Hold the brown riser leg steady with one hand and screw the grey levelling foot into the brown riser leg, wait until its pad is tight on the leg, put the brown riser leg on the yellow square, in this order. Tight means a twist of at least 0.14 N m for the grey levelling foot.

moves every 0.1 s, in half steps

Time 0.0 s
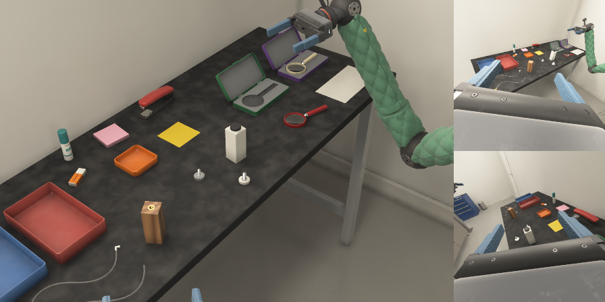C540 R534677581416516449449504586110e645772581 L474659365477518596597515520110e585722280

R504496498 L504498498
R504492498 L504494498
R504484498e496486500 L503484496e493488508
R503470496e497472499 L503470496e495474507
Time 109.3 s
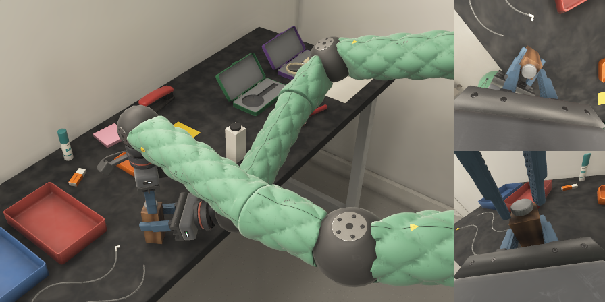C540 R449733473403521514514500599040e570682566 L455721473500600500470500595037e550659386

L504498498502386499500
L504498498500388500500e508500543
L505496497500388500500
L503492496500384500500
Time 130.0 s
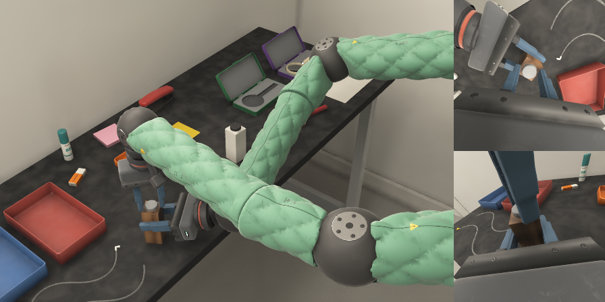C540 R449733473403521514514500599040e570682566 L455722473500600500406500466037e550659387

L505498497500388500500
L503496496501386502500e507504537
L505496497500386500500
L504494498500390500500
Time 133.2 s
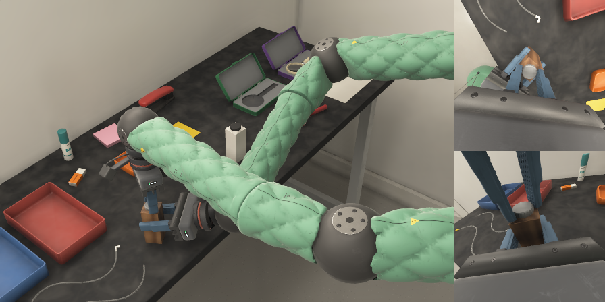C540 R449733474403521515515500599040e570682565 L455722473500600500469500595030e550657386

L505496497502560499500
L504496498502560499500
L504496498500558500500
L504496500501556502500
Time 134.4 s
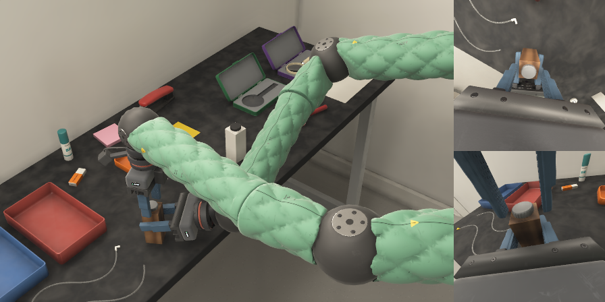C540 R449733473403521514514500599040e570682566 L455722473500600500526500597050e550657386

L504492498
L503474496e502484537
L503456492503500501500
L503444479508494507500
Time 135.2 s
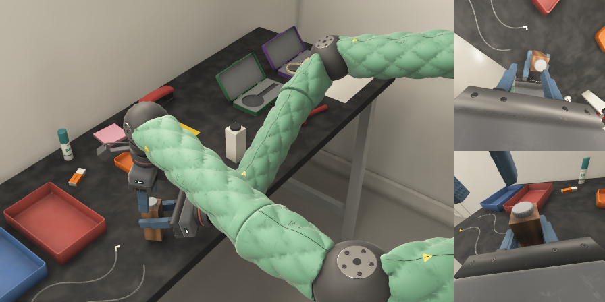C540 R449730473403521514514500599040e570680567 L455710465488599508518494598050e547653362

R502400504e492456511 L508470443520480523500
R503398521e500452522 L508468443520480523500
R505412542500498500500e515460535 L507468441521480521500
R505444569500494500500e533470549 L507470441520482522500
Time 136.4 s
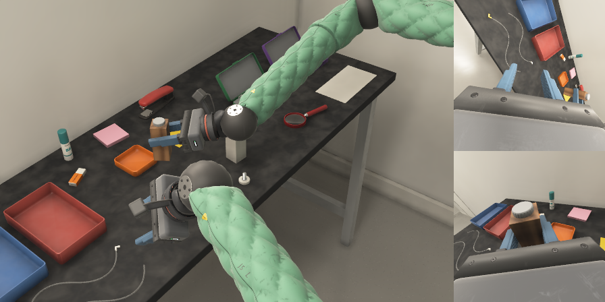C540 R452706517402521505505500600040e598660598 L457693429438573530490455588050e562662307

R507496606500494500500
R506496599500494500500e540480527
R505496600500494500500
R505494602501494502500
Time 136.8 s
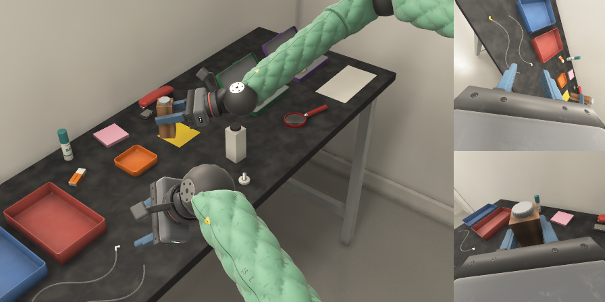C540 R453707539402521500500500600040e610655606 L457693428436571530489453588050e563663306

R508496598500494500500
R508496603500494500500
R507500601500494500500 L504496498
R506526586500494500500
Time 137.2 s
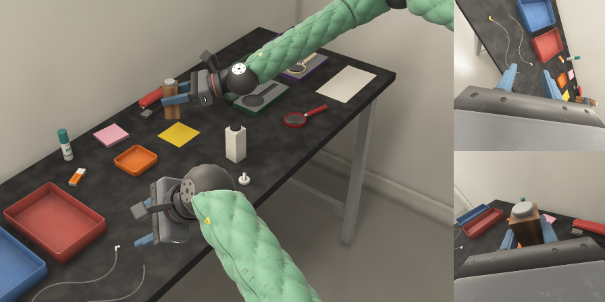C540 R454707563402521495495500600040e620653611 L457692428436571530489453588050e563663306

R506552571
R503572538
R503576512
R504566498501500502500
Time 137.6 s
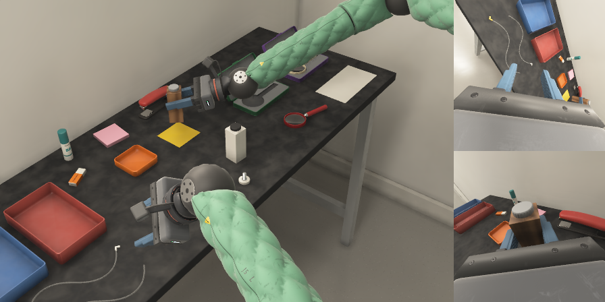C540 R455721573403521493493501600040e621659610 L457693428436571530489453588050e563663306

R504550498e473536482
R503534496e474526484
R503524496e477526485
R504514498
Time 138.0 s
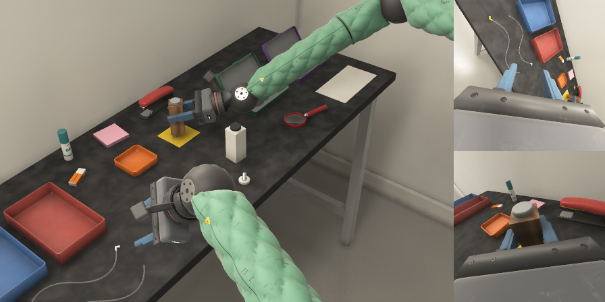C540 R455731574402521493493500600040e619663609 L457692428436571530489453588050e563663305

R504508498
R502502499 L502498499
hold
hold
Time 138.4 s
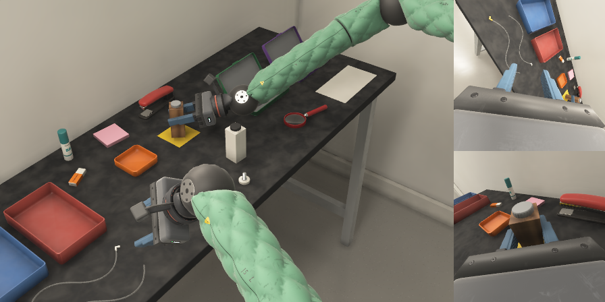C540 R455733574402521493493500600040e619664608 L457693428436571530489453588050e563663306

L504496498
hold
R503494496
hold
R501496497
R502496499500500500530
hold
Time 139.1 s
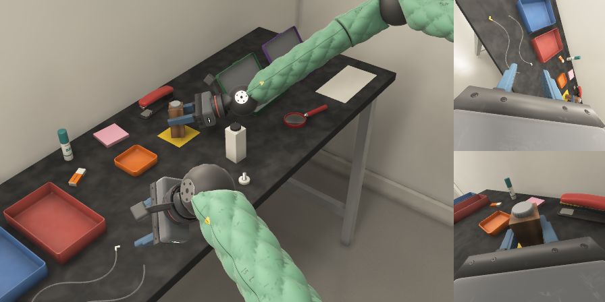C540 R455733574402521493493500600040e619664608 L457692428436571530489453588050e563663306

hold
R503496496
hold
hold
R511492499
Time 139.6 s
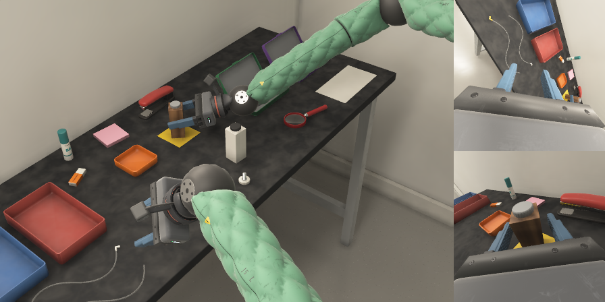C540 R455733573402521493493500600070e619664608 L457692428436571530489453588050e563663306

R530484501
R551470504
R570456506502500499500
R571450503501500493500
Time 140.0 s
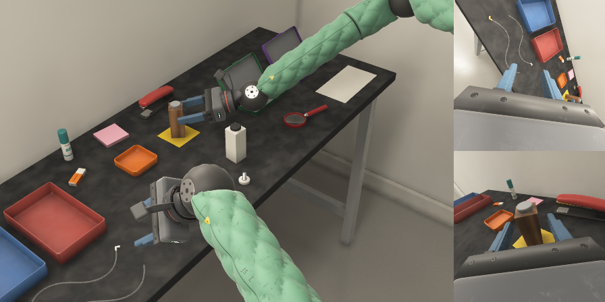C540 R464728574403521494494500600070e627658612 L457692428436571530489453588050e563663306

R559452502501500484500
R545458500502498477500
R538462501502498477500
R537462502503500479500 L502498499
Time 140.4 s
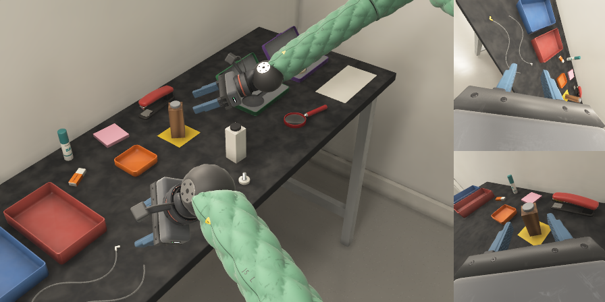C540 R474721575406533494493500600070e636647616 L457692428436571530489453588050e563663306

R537462502503500479500
R534462501501500479500
R531464500500500482500
R523476498500498487500
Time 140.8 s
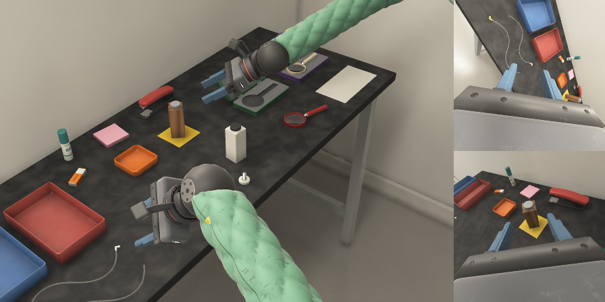C540 R481713575412546494494500600070e643642618 L457692428436571530489453588050e563663306

R513488498
hold
hold
hold
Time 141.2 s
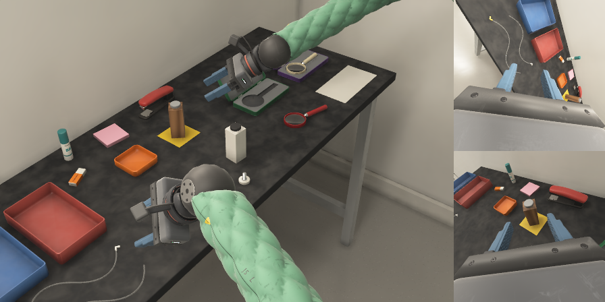C540 R483712575414550494493500600070e644641619 L457693428436571530489453588050e563663306

hold
hold
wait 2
L502498499
hold
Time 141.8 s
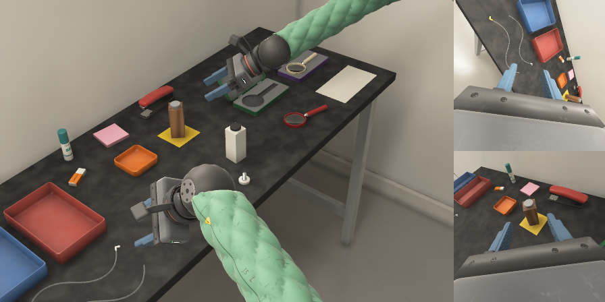C540 R483712575414550494493500600070e644641619 L457692428436571530489453588050e563663306

hold
hold
hold
hold
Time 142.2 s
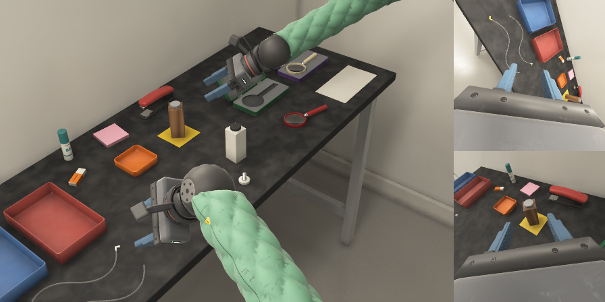C540 R483712575414550494493500600070e644641619 L457693428436571530489453588050e563663306

hold
hold
hold
hold
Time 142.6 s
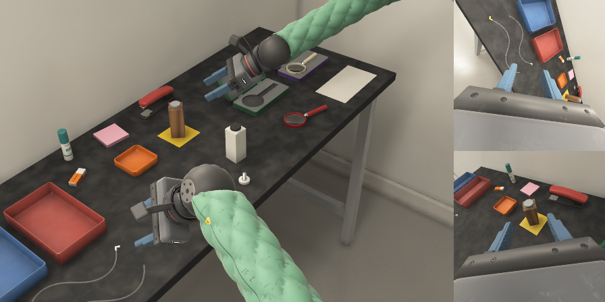C540 R483712575414550494493500600070e644641619 L457693428436571530489453588050e563663306

done
